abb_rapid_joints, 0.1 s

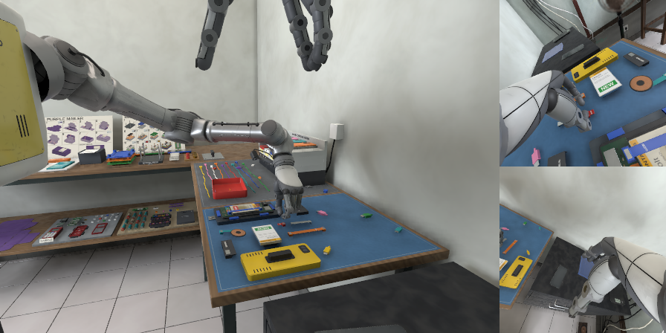R joints 94 53 -54 116 -104 101 -100, 515 -68 409, 0 0 -100, 100 0 0, 104, tips 9 -10 133, 25 112 135, 7 113 135, -11 113 131. L joints 36 55 -37 90 98 -68 -50, 610 304 31, -10 -7 -99, -24 97 -4, 3, tips 17 -37 122, 19 -65 123, 7 -47 80, -11 -43 71. Torso joints 743. Base. Camera 491 -381 364, 4 97 -25, 100 -4 -2
T_ROB_R: MoveAbsJ [94.5,52.5,-53.7,116.0,-104.5,101.4,-100.3], vmax, fine, tool0;
T_ROB_R: g_MoveTo 103.7;
T_ROB_R: Set_thumb [8.8,-10.0,133.1];
T_ROB_R: Set_index [24.9,112.2,134.9];
T_ROB_R: Set_middle [6.5,112.7,135.3];
T_ROB_R: Set_ring [-11.4,113.1,131.4];
T_ROB_L: MoveAbsJ [35.9,55.4,-37.0,90.2,98.2,-68.5,-49.9], vmax, fine, tool0;
T_ROB_L: g_MoveTo 3.0;
T_ROB_L: Set_thumb [17.4,-36.8,122.1];
T_ROB_L: Set_index [18.9,-65.0,123.4];
T_ROB_L: Set_middle [7.1,-47.0,80.2];
T_ROB_L: Set_ring [-10.9,-43.5,71.4];
Set_torso [742.9];
Set_base [0.0,0.0,0.0];

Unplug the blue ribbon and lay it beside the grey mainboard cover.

T_ROB_R: MoveAbsJ [94.5,52.5,-53.7,116.0,-104.4,101.5,-100.2], vmax, fine, tool0;
T_ROB_L: MoveAbsJ [33.4,59.9,-34.7,96.0,100.0,-68.7,-48.0], vmax, fine, tool0;
T_ROB_L: g_MoveTo 3.4;
T_ROB_L: Set_thumb [17.8,-36.4,122.3];
T_ROB_L: Set_middle [7.1,-47.2,80.5];
T_ROB_L: Set_ring [-10.8,-43.5,71.6];
Set_base [-0.2,0.2,0.0];
